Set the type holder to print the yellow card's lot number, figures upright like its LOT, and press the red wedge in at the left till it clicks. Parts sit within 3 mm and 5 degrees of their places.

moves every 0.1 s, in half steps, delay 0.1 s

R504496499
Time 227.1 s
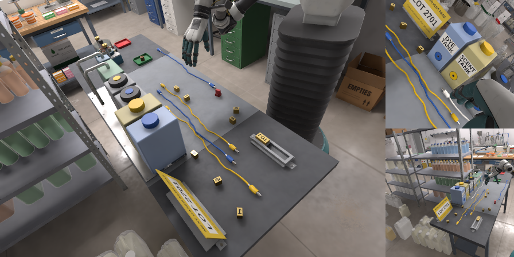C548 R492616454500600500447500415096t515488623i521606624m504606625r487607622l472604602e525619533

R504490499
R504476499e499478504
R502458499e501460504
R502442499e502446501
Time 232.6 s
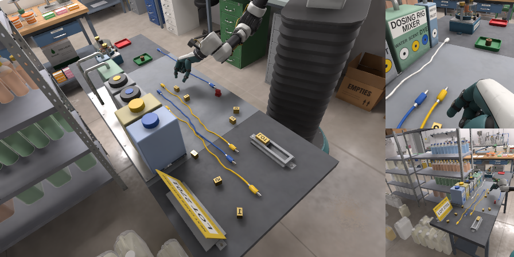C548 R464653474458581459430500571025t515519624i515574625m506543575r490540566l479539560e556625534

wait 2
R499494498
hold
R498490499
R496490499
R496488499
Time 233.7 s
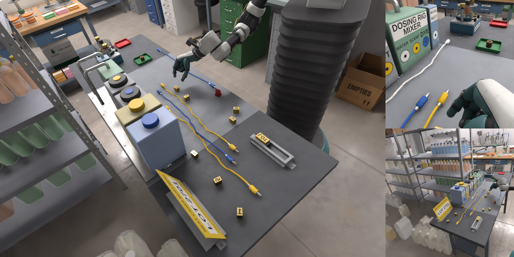C548 R462652474458581459430500571025t515519624i515574625m506543575r490540566l479539560e555625534

R502508499
R502506499
R501504498
hold
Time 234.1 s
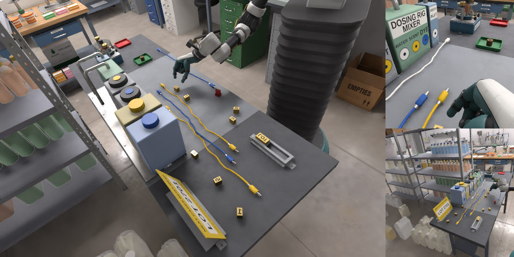C548 R462654474458581459430500571025t515519624i515574625m506543575r490540566l479539560e555625534

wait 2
R499498498
R493500496
R485510492
R478522489499498498500
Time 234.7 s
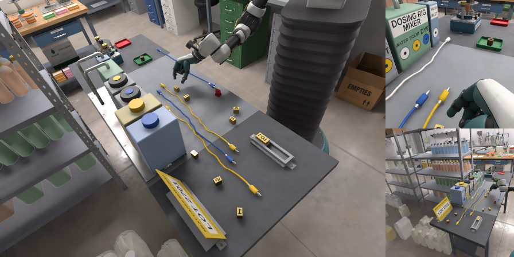C548 R461654474458581459430500571025t515519624i515574625m506543575r490540566l479539560e555625532

R483534490
R488538495t500506500i500495500
R495532497
R500520500t500505500i500495500
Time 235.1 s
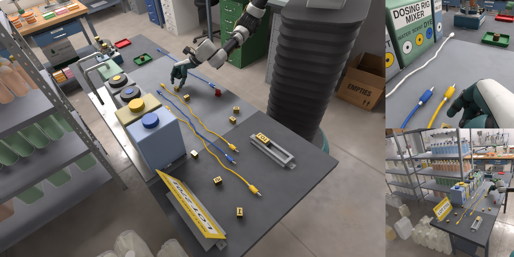C548 R457662472460581458429501570021t515522624i515572625m506543575r490540566l479539560e554625529

R502508499t500504500i500495500
Rt500504500i500495500
Rt500504500i500495500
Rt500505500i501494500
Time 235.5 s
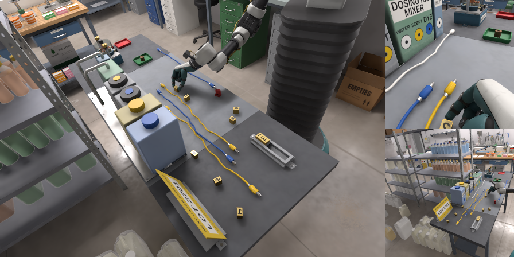C548 R457664472459581458429500570013t515527625i515566626m506543575r490540566l479539560e554625529

Rt500502500i500499500
Rt500504499i500495499m500500499
Rt501508497i501491497m500500497r500500498l500500498
Rt501511496i502488496r500500497
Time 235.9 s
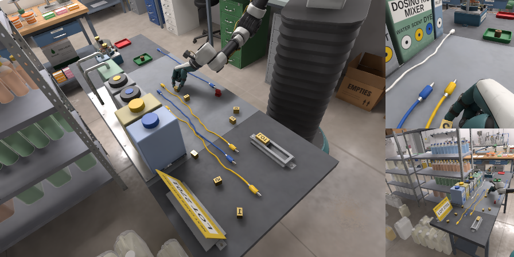C548 R457664472459581458429501570010t515529625i515564626m506544574r490540566l479539559e554625529

Rt501511497m500500497r500500497l501500497
R504492499t501512497i502489497m500500497r500500497
R504484499501500502500m500500497r500500497l501500498
R506466498501498502500m500500497r500500497l500500498
